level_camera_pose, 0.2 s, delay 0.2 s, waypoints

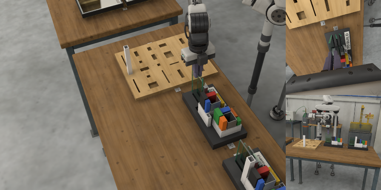R 127 909 907, 1 100 -3, 94 0 34, 5. Base. Camera 1071, -6 74 67, 100 8 0
R532727477501600497594500534005 B500500500

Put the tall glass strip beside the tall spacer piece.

R532729476501600497594500534000
